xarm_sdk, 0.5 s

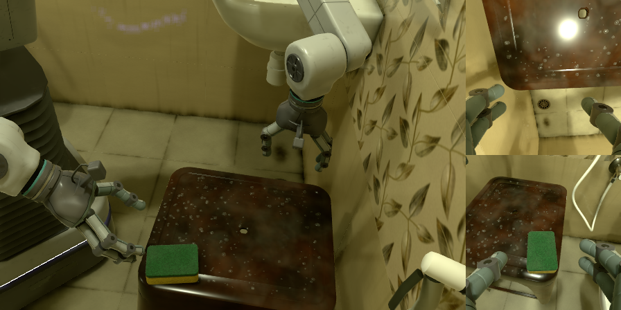R 602 118 632, 47 58 -66, 81 -58 8, 86, tips 0 -52 146, 12 51 146, -12 51 147. L 643 461 631, -6 11 -99, -82 -57 -2, 91, tips 0 55 146, 12 -54 146, -12 -53 147. Camera 985 -40 1182, -52 50 -69, 65 76 7
right.set_servo_cartesian([602.2, 118.0, 631.6, 173.5, -48.2, 59.6])
right.set_gripper_position(578)
right.move_thumb(0.0, -52.3, 145.8)
right.move_index(11.5, 50.6, 146.5)
right.move_middle(-11.5, 50.5, 147.0)
left.set_servo_cartesian([642.7, 461.4, 631.0, -178.9, 7.2, -54.8])
left.set_gripper_position(612)
left.move_thumb(0.0, 54.6, 145.5)
left.move_index(11.5, -53.8, 146.3)
left.move_middle(-11.5, -52.8, 146.7)

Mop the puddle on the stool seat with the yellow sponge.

finish()
